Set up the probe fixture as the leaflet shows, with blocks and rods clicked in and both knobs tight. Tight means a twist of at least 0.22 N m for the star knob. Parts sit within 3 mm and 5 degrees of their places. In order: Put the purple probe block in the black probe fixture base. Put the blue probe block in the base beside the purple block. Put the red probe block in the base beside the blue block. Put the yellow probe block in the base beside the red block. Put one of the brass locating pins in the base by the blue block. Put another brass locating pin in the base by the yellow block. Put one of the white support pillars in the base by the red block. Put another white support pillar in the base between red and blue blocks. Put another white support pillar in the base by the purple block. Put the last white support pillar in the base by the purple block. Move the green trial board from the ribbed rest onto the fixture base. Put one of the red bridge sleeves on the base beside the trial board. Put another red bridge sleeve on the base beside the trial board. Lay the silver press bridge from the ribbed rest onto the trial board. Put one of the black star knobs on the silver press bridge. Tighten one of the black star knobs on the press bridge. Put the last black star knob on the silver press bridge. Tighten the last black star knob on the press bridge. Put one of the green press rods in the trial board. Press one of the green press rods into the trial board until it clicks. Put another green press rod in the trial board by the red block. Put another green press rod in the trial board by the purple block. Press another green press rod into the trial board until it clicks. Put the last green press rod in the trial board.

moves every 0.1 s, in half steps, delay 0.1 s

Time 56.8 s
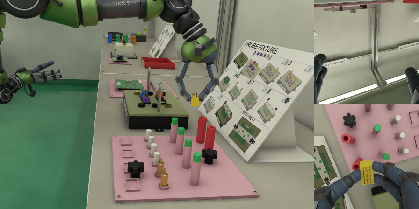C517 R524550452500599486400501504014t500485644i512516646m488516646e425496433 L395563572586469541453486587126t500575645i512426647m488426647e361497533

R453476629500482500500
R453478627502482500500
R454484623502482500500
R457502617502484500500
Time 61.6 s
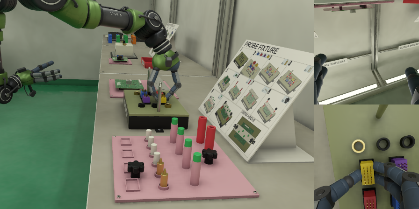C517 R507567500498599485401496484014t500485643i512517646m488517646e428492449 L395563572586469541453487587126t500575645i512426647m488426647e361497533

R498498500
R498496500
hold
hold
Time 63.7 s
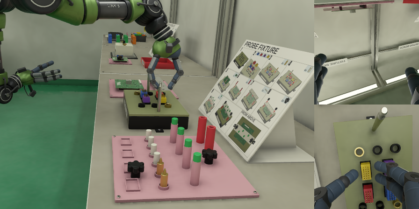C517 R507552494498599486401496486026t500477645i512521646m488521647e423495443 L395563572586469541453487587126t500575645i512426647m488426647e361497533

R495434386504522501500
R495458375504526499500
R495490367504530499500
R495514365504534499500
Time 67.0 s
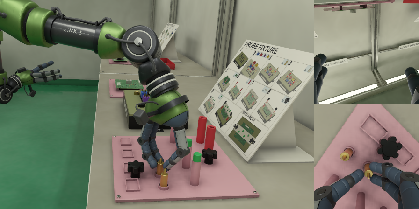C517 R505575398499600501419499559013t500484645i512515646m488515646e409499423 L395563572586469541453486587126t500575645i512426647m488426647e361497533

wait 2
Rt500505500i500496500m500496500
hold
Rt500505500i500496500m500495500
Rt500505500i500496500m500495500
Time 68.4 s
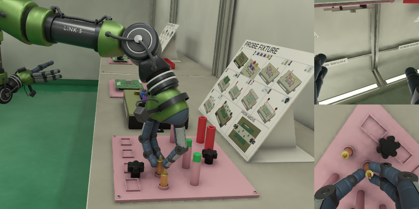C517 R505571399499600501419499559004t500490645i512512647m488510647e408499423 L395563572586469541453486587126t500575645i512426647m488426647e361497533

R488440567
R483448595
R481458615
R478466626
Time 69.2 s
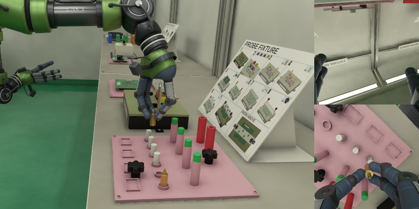C517 R499558436499600500419499559004t500490645i512512647m488510646e402499425 L395563572586469541453486587126t500575645i512426647m488426647e361497533

R478474637
R478474637
R480474637
R478474637
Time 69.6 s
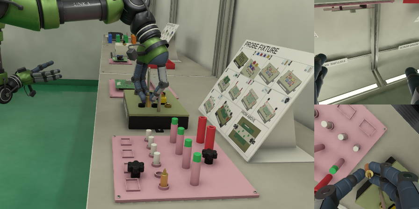C517 R496553459499600500419499559004t500490645i512512647m488510646e406499427 L395563572586469541453487587126t500575645i512426647m488426647e361497533

R478478637
R478484637
R478494637
R477502638
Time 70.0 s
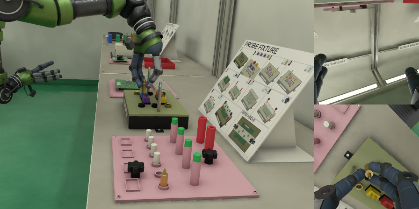C517 R491551485499600500419499559004t500490645i512512647m488510646e414498436 L395563572586469541453487587126t500575645i512426647m488426647e361497533

R478508637
R478510637
R478516633
R478524624
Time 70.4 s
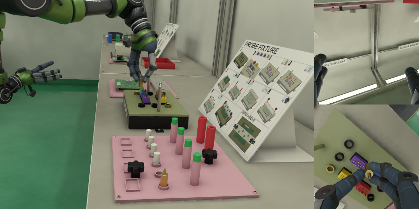C517 R488553506499600500419499559004t500490645i512512647m488510646e421494449 L395563572586469541453487587126t500575645i512426647m488426647e361497533

R481528604
R486530577504500501500
R491522547
R495514521
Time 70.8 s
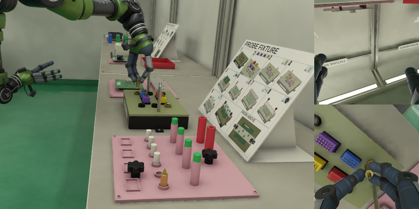C517 R486558521499600501419498559004t500490645i512512647m488510646e425489460 L395563572586469541453487587126t500575645i512426647m488426647e361497533

hold
R499500498500500500500
hold
hold
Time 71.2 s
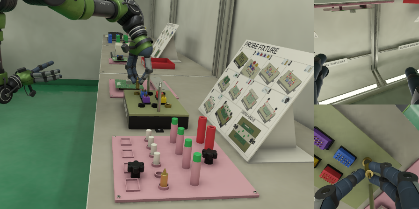C517 R486558522498600501419498559004t500490645i512512647m488510646e425489461 L395563572586469541453487587126t500575645i512426647m488426647e361497533

hold
R499502498501500502500
R499506498
R499510496501500502500
R499510496501500502500
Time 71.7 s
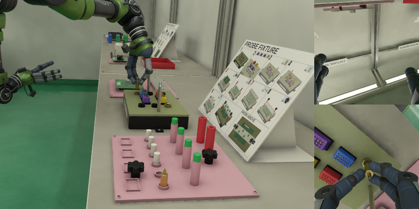C517 R485560522497600502419497559004t500490645i512512647m488510646e425489461 L395563572586469541453487587126t500575645i512426647m488426647e361497533

R499510496501500504500
R500510498i500496499
R500510498501500502500
R499510498
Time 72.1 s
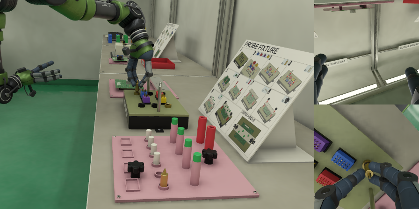C517 R486562522495600502419495559004t500490645i512512647m488510646e426488461 L395563572586469541453487587126t500575645i512426647m488426647e361497533

R499512498
R499512498
R499512498
R498512500
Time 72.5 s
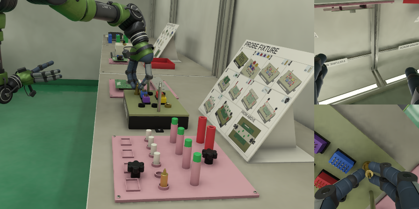C517 R486564522495600502419495559004t500490645i512512647m488510646e427488461 L395563572586469541453487587126t500575645i512426647m488426647e361497533

hold
R499504498
hold
hold
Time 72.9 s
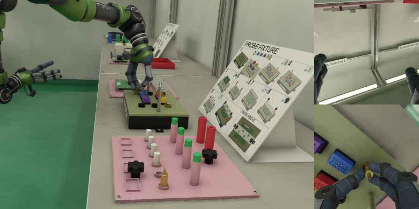C517 R486565522495600503419495559003t500490645i512511647m488510646e427488462 L395563572586469541453487587126t500575645i512426647m488426647e361497533

Rt500501500i500498500m500499500
Rt500499500i500499500m500499500
Rt500498500i500502500m500502500
Rt500497500i500503500m500503500
Rt500496500i500504500m500505500
Rt500495500i500505500m500505500
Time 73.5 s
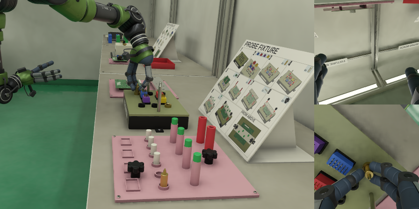C517 R486565522495600502419495559011t500486645i512515647m488513646e427488462 L395563572586469541453487587126t500575645i512426647m488426647e361497533

Ri500503500m500504500
Ri500501500
R499488498
R499472498
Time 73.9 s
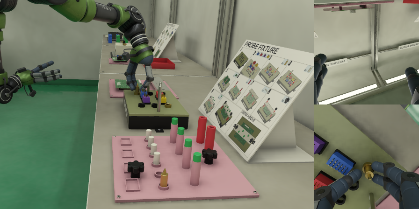C517 R486564522495600502419495559016t500483645i512517647m488516646e427488462 L395563572586469541453487587126t500575645i512426647m488426647e361497533

R499456496
R501450488
R504454468
R506464440500502500500
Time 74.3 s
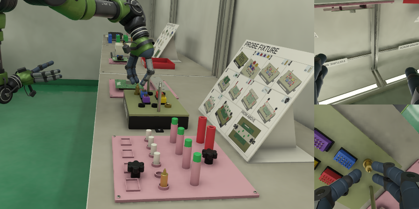C517 R486557520495600503419495559016t500483645i512517647m488516646e425489459 L395563572586469541453487587126t500575645i512426647m488426647e361497533

R511472410500504500500
R515476386500506500500
R516476372500508500500
R517478368498510500500
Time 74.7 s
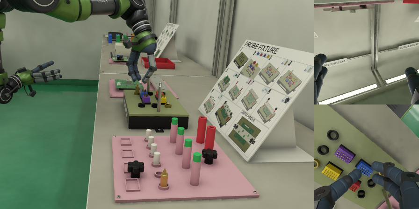C517 R489553503495600503421494561016t500483645i512517647m488516646e421494447 L395563572586469541453487587126t500575645i512426647m488426647e361497533

R518480366498510500500
R518484366499510498500
R518492366499510498500
R518504366499512498500
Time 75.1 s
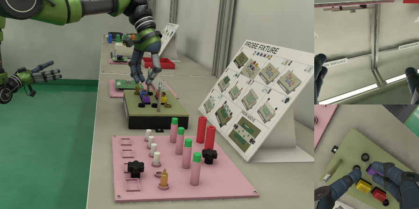C517 R492550481496600503425495566016t500483645i512517647m488516646e415498436 L395563572586469541453487587126t500575645i512426647m488426647e361497533

R517514368498512500500
R517520368498512500500
R519522369499512498500
R519522369499512498500
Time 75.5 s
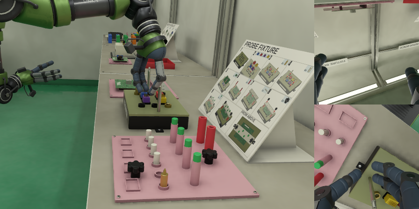C517 R496553455497600503430495572016t500483645i512517647m488516646e409499429 L395563572586469541453486587126t500575645i512426647m488426647e361497533

R517524368499512498500
R517522368497512497500
R517524368497512497500
R517524368496510499500
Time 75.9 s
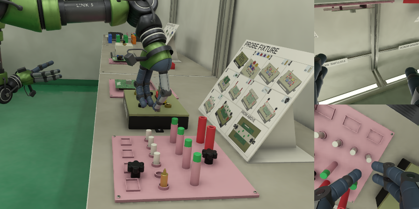C517 R499557436498600503435496576016t500483645i512517647m488516646e406499426 L395563572586469541453486587126t500575645i512426647m488426647e361497533

R519524369498510500500
R519524369499510498500
R519522369499510498500
R519522369499510498500
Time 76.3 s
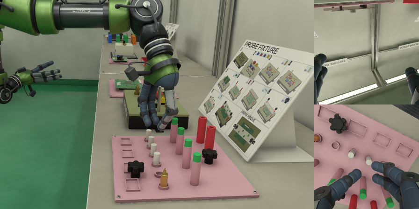C517 R502561413498600503439496580016t500483645i512517647m488516646e407499425 L395563572586469541453486587126t500575645i512426647m488426647e361497533

R518522373496508499500
R517520379496508499500
R515518397
R511514420499504498500
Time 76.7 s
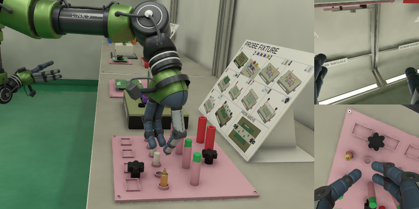C517 R506565393498600502443497582016t500483645i512517647m488516646e413499422 L395563572586469541453486587126t500575645i512426647m488426647e361497533

R506508448
R502504474
hold
hold
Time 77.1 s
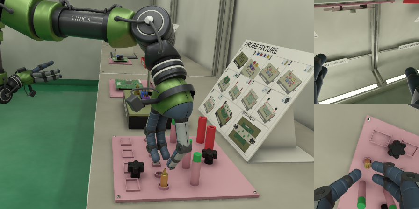C517 R507566386499600502444498583016t500483645i512517647m488516646e415498421 L395563572586469541453486587126t500575645i512426647m488426647e361497533

hold
hold
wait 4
R499510504
R499522504
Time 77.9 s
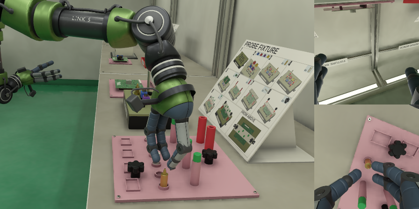C517 R507566386499600502444498583016t500483645i512517647m488516646e415498421 L395563572586469541453486587126t500575645i512426647m488426647e361497533

R501534504
R501538502
R500534502
R498528500
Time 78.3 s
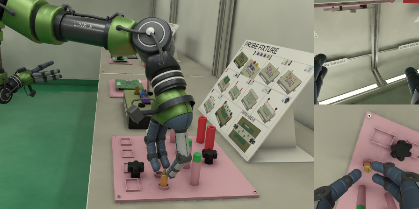C517 R507573387499600502444498583016t500483645i512517647m488516646e416498421 L395563572586469541453486587126t500575645i512426647m488426647e361497533

hold
R498508500
hold
hold
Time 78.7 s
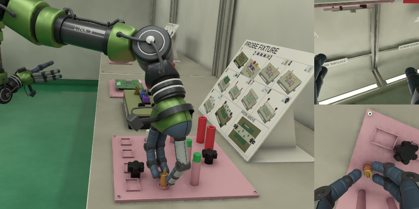C517 R507575387499600502444498583016t500483645i512517647m488516646e417498421 L395563572586469541453486587126t500575645i512426647m488426647e361497533

hold
Rt500504500i500495500m500496500
Rt500505500
Ri500494500m500496500
Rt500505500i500494500m500495500
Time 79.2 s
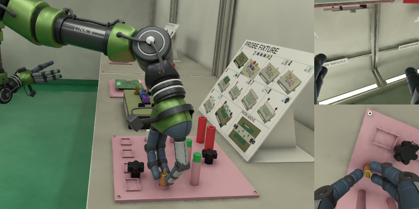C517 R507575387499600502444498583008t500487645i512512647m488513646e417498421 L395563572586469541453486587126t500575645i512426647m488426647e361497533

Rt500505500i500494500
Rt500499500i500500499m500495500
Ri500500499m500498500
Rt500505498i500495498m500498499
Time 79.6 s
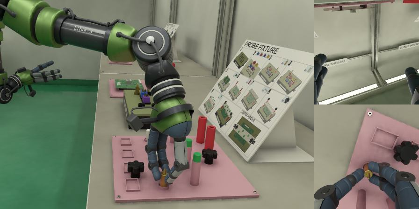C517 R507575387499600502444498583006t500487646i512511647m488509647e416498421 L395563572586469541453486587126t500575645i512426647m488426647e361497533

R498496501m500500499
R499484504
R500470510m500499500
R502462535500502500500m500498499
